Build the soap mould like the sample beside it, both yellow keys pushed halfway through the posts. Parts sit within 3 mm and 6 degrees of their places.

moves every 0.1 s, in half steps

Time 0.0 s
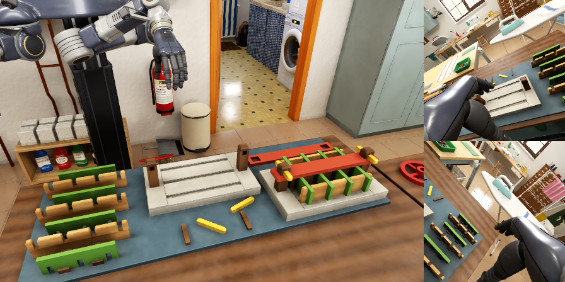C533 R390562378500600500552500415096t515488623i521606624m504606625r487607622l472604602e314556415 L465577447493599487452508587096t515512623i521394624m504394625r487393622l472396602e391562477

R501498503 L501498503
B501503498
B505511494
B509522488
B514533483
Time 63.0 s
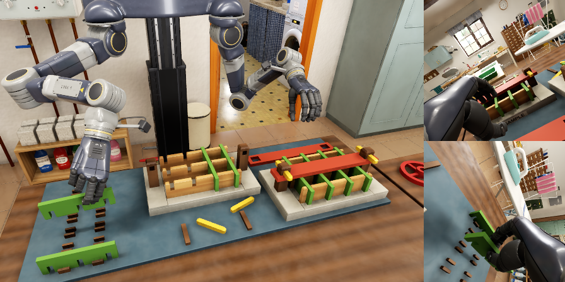C533 R430616370459590486533501406005t515536624i524556626m507556625r490541558l479540553e371579434 L570608449497588452474545585055t515488624i521418625m504418625r488418622l472416609e533631537

R532424534498472499500e492470498
R538444540500466500500r499501499l500501499e489476501
R540460541500464500500e491484502
R540472541498464499500e493494504
R538480540498464499500e495496505
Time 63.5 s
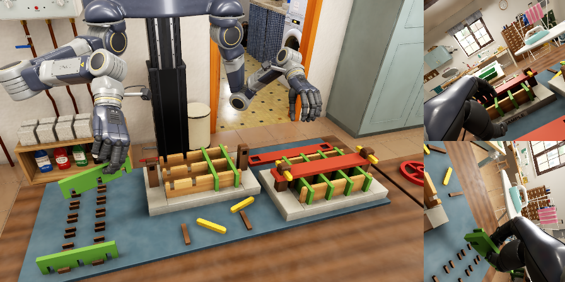C533 R441604380466590472562500422005t515536624i524555626m507556625r490542556l478541551e368573435 L570608449497588452474545585055t515488624i521418625m504418625r488418622l472416609e533631537

R538486540501464498500e495498505
R540490541501464498500e497502503
R540494541499464498500e499506504
R539498538499466498500e495506505
R539498538501466498500
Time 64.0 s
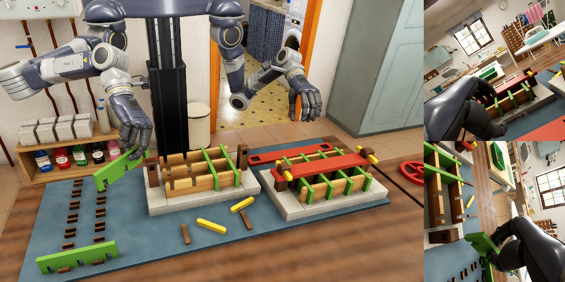C533 R453602390478590462585498447005t515536624i524555626m507556625r490542556l478541551e367574436 L570608449497588452474545585055t515488624i521418625m504418625r488418622l472416609e533631537

R538500540500464500500
R538502540498464499500
R538504540499464498500
R539504538501464498500
R539504538500464500500
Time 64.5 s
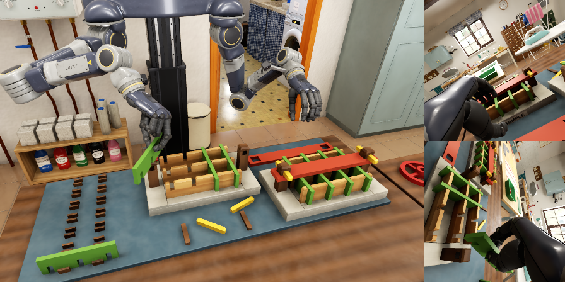C533 R464603400493590456598497479005t515536624i524555626m507556625r490542556l478541551e367576436 L570608449497588452474545585055t515488624i521418625m504418625r488418622l472416609e533631537

R539506538499464498500
R539508538499464498500e507506496
R538510540500464500500
R539512538500464500500
R538518536499466498500
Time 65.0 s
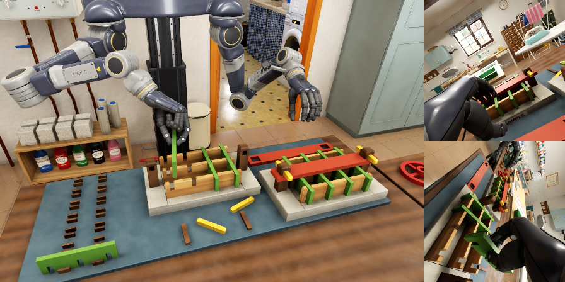C533 R476606411509589456599497514005t515536624i524555626m507556625r490542556l478541551e371578434 L570608449497588452474545585055t515488624i521418625m504418625r488418622l472416609e533631537

R536524535499466498500
R529528529501472498500
R519532520501482498500
R509526513500490500500
R503510505
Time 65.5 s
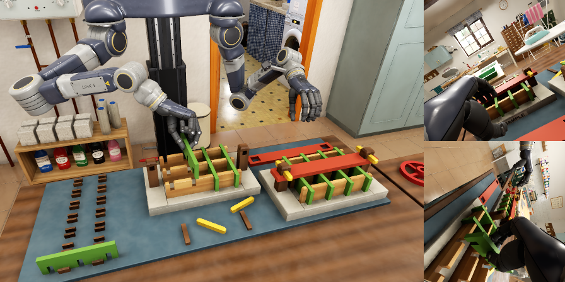C533 R483613416518589458594496533005t515536624i524555626m507556625r490542556l478541551e374584434 L570608449497588452474545585055t515488624i521418625m504418625r488418622l472416609e533631537

hold
hold
R497500503
R497506503499506498500
R497514503499510498500e494506507
R499516504499506498500t503515495m499491496r500501499
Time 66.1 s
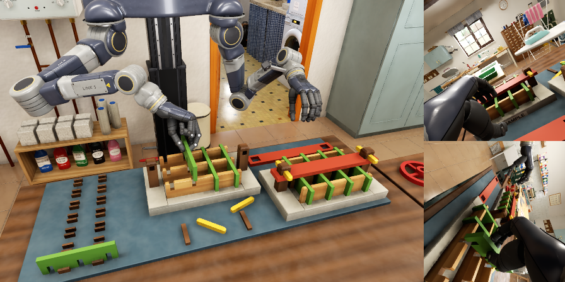C533 R482616416517589457596495528005t515536624i524555626m507556625r490542556l478541551e374585435 L570608449497588452474545585055t515488624i521418625m504418625r488418622l472416609e533631537

R499516504
R499516502500502500500
R499516502
R499526502
R498536501
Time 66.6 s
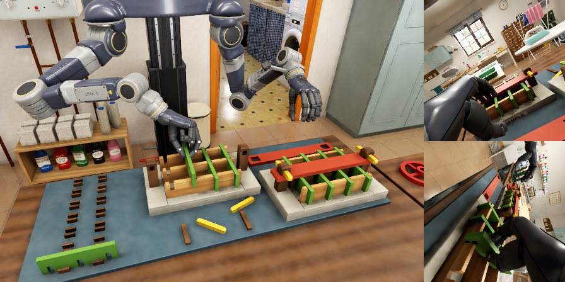C533 R482622417517589457596494527005t516536624i524556626m507556625r490543556l478541551e373588437 L570608449496588452474545585055t515488624i521418625m504418625r488418622l472416609e533631537

R498540501
R499536502t501512496i498494498m499494497
R499524502t500504499i499498499m500498499
R499510502t500499500i500501500m500501500
R498502501t501498500i501502500m500502500
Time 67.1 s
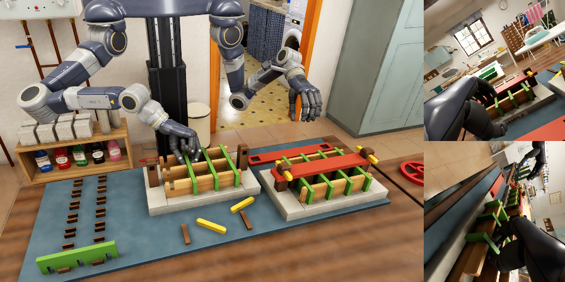C533 R482629417517589457596494527008t515534624i524557626m507557626r490543556l478541551e373593439 L570608449497588452474545585055t515488624i521418625m504418625r488418622l472416609e533631537

Rt501497500i500504500m500503500
Rt501496500i500504500m500504500
Rt500496500i500506500m500506500r500500503l500499502
Rt499498500r500499504l501498505
Rt499501500i500501500m500501500r500498507l500499504
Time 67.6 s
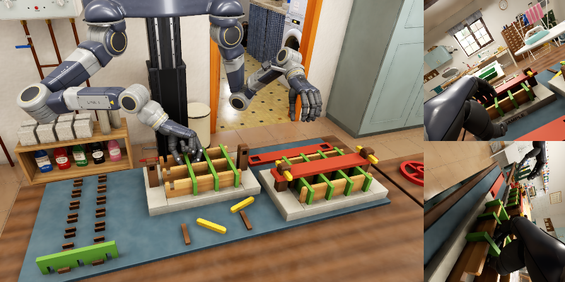C533 R482629416517589457596494527019t515530624i524563626m507564626r490542559l478540555e373593439 L570608449497588452474545585055t515488624i521418625m504418625r488418622l472416609e533631537

R499490502t500499500i499502500m500502500r500499504
R499476502r500501503l500500502
R496454499500502500500t500498500r500500502e498472485
R493434494500506500500i500501500r500500502l501500502e497462480
R486432477500516500500e496464484
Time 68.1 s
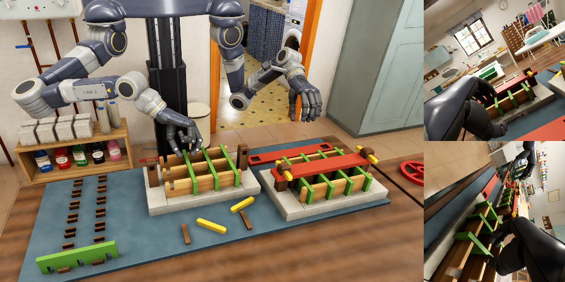C533 R481618415516589456597494524022t515528624i523565626m507565626r490541564l478540558e373588437 L570608449497588452474545585055t515488624i521418625m504418625r488418622l472416609e533631537

R472444459500526500500r500500501l500500502e494470492
R465462448502534501500r500499501l500500501e490478497
R462480443502538501500
R461496441500538500500r500499501l501499501
R461506441499538502500
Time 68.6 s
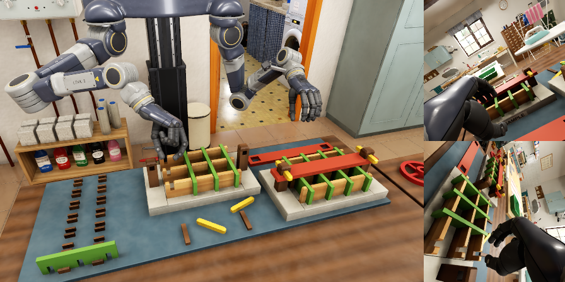C533 R471611399500589455599495491022t515528624i524565626m507565626r490540566l479539560e370583436 L570608449497588452474545585055t515488624i521418625m504418625r488418622l472416609e533631537

R463512441501538502500
R463514441502538501500
R461516441500538500500
R461514441499538502500e507502496
R463514441499538502500e510498493
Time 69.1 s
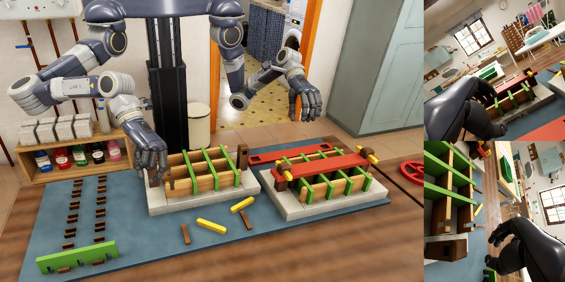C533 R460615382483590459589496455022t515528624i524565626m507565626r490540566l479539560e371585436 L570608449497588452474545585055t515488624i521418625m504418625r488418622l472416609e533631537

R463514441499538502500e513502491
R463516441501538502500e518502488
R461514439500538500500e520502489
R461514441500538500500
R461516441499538502500
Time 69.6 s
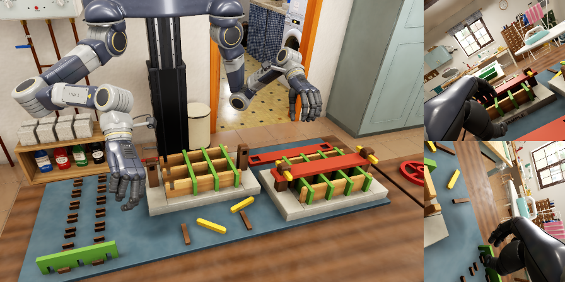C533 R448620366469590469567498426022t515528624i524565626m507565626r490540566l479539560e376585434 L570608449497588452474545585055t515488624i521418625m504418625r488418622l472416609e533631537

R461514441499538502500
R461514439500538500500
R463516441500538500500
R463516441499536502500e535488479
R466516451499530502500
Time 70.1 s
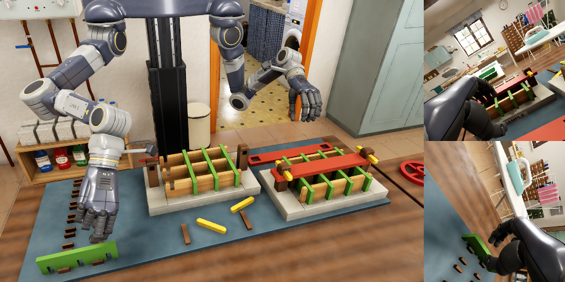C533 R438625349459590483537499407022t515528624i524565626m507565626r490540566l479539560e384585429 L570608449497588452474545585055t515488624i521418625m504418625r488418622l472416609e533631537

R475514464500522500500
R487510480500514500500
hold
hold
hold
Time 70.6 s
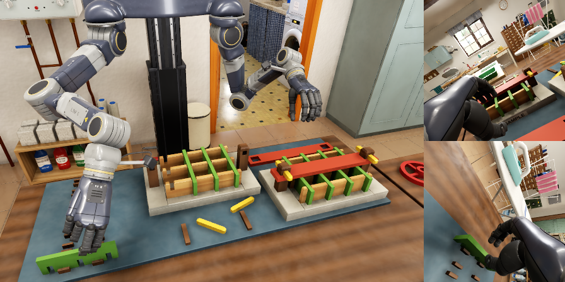C533 R435627345458590487528499404022t515528624i524565626m507565626r490540566l479539560e388584427 L570608449497588452474545585055t515488624i521418625m504418625r488418622l472416609e533631537

R497502503
R497518503
R496534505502500501500
R497538503
R498532501t500504500i500495500m499495500
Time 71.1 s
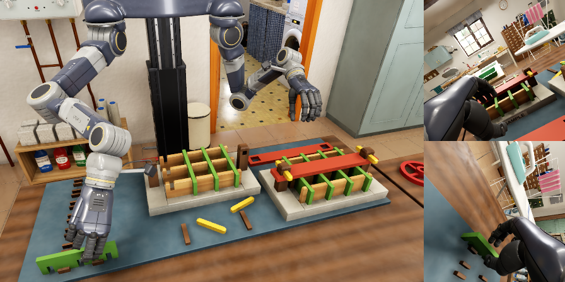C533 R435634346458590488528500404022t515528624i524565626m507565626r490540566l479539560e389587428 L570608449497588452474545585055t515488624i521418625m504418625r488418622l472416609e533631537

R499520502
R499508502t500504500i500494500m500494500
Rt500504500i500494500m500494500
Rt500504500i500494500m500494500
Rt500504500i500494499m500494499
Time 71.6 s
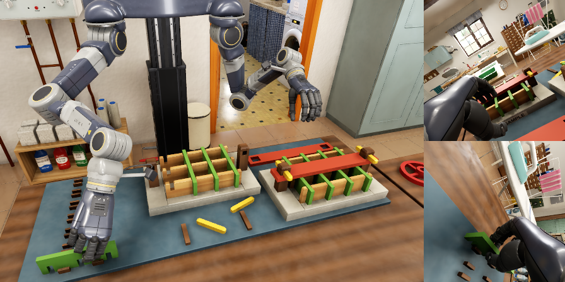C533 R435636346458590488528500404008t515534625i524556626m506556626r490540566l479539560e389588429 L570608449497588452474545585055t515488624i521418625m504418625r488418622l472416609e533631537

Rt500501499i500498499m500498499
Rt500508498i499496499m500497498r500500499l500500499
Rt501515495i498494498m499495497r500500497l501500497
Rt502518494i498492497m499492496
Ri498491496r500500497l501500497
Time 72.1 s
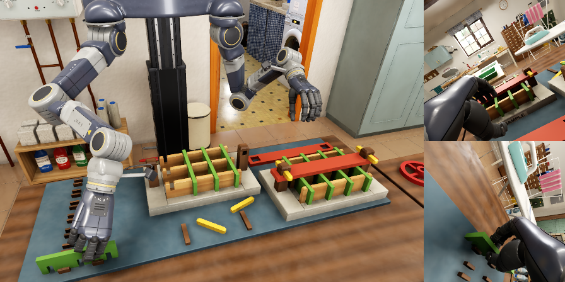C533 R435636346458590488528500404005t515535624i523555626m506555625r490540563l479539557e389588429 L570608449497588452474545585055t515488624i521418625m504418625r488418622l472416609e533631537

R499496502t502517494i498490496m500491496r500500497l501500497
R499484502r500500497 L499494502506500500500
R499468502r500500497l500500498 L500492500515500500500e549484497
R499452502e496474491 L500508500525498501500e553482488
R501442504500498500500i499491497r500501497l500501498e494470492 L499528498532496503500e553480488
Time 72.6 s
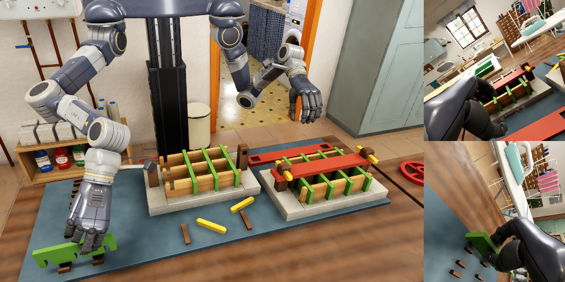C533 R435629346458590488529500404005t515535624i523555625m507555625r490540559l479539554e388585428 L570610449496594466473532591055t515488624i521418625m504418625r488418622l472416609e541629536

R507440519500488500500e484476498 L499540498537498502500
R515444535500478500500 L499552498537498500500
R521450550500470500500r500501499l500501499 L499570498533498501500
R523458557498466499500 L498582499529498500500
R525466559499462498500 L498572501521498500500
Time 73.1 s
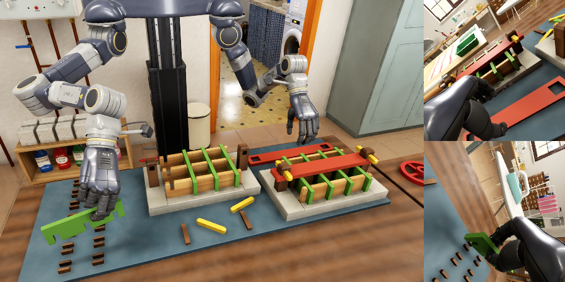C533 R440615357463590476552499415005t515535624i525555626m507555626r490541557l479541552e380582430 L570628450495600497471502596055t515488624i521418625m504418625r488418622l472416609e547626533

R526470562501462498500r499501499l500501499 L498552501
R526472562501462498500e468494516 L499528502502500501500
R529474560501462498500 L499508502
R527474558500462500500r500502499
R527474558498462499500
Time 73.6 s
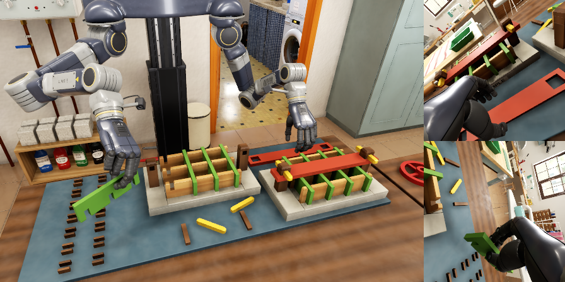C533 R448608372475590464580498439005t515535624i525555626m507555626r490543556l478542551e371581435 L570634450495600499471500596055t515488624i521418625m504418625r488418622l472416609e543628533

R525476559499462498500
R525478559501462498500
R525478559501462498500e485492510
R527478558499462498500
R527482558498462499500
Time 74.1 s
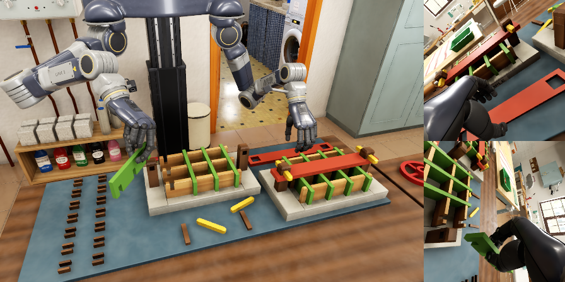C533 R456602388491589456596496472005t515535624i525555626m507555626r490543556l478542551e366581439 L570634450495600499471500596055t515488624i521418625m504418625r488418622l472416609e543628533

R525486557500462500500
R525488557501462498500
R525494557501462498500
R525502557498462499500
R525512557499462498500e500514506
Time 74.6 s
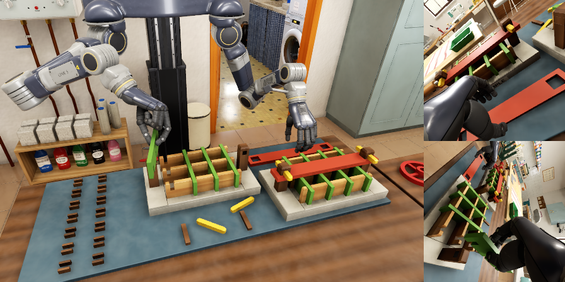C533 R464601404508589455599495509005t515535624i525555626m507555626r490543556l478542551e365583440 L570634449495600499471500596055t515488624i521418625m504418625r488418622l472416609e543628533

R522532552501466498500t503518494
R518548545500470500500
R512552531500480500500
R506546514
R500528506500498500500
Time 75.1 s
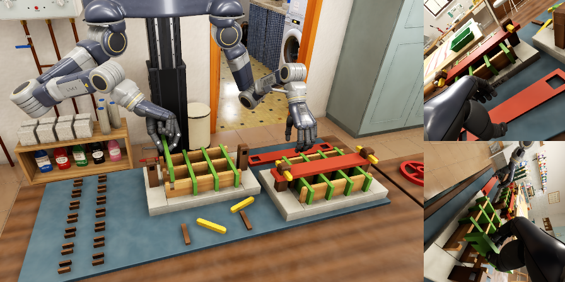C533 R469613412517589458596495528005t516535624i525555626m507555626r490543556l478542551e366591444 L570634449495600499471500596055t515488624i521418625m504418625r488418622l472416609e543628533

hold
hold
hold
R498508501498500501500
R498518501497500503500
R498520501497500503500
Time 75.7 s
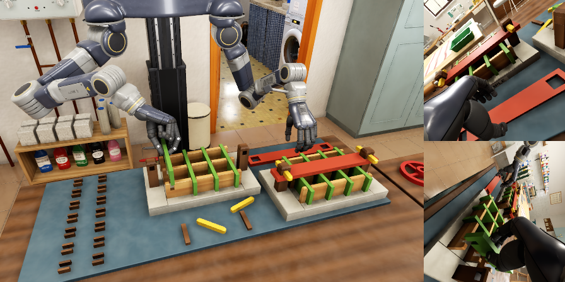C533 R468616412516589456596497528005t516535624i525555626m507555626r490543556l478542551e365593445 L570634450495600499471500596055t515488624i521418625m504418625r488418622l472416609e543628533

R499516502
R499514504
R499516504
R499526502e498508508
R499538502
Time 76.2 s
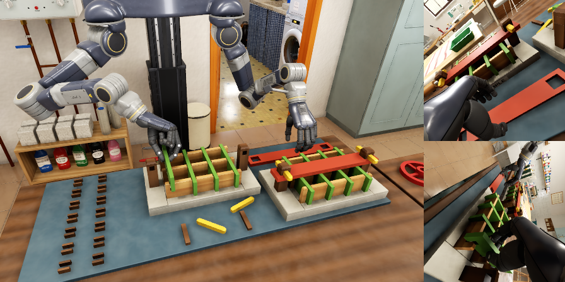C533 R468622412515588456596497528005t516535624i525555626m507555626r490543556l478542551e365595447 L570634450495600499471500596055t515488624i521418625m504418625r488418622l472416609e543628533

R498540501
R498536501t502513496i498493497m499494497
R499522502t501505499i499498499m500498499
R499508502t500499500i500501500m500501500
R499502502t500498500i500502500m500502500
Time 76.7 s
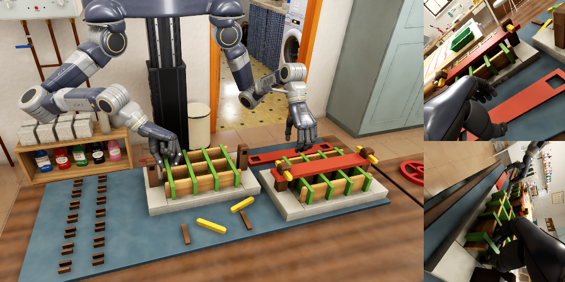C533 R468629412516588456596497528008t516534625i525556626m507557626r490543556l478542551e365599450 L570634450495600499471500596055t515488624i521418625m504418625r488418622l472416609e543628533

Rt500497500i500503500m500503500
Rt500496500i500504500m500504500
Rt500496500i500507500m500506500r500498504l500499504
Rt500498500l500499503
Ri499503500r500498506l501498506
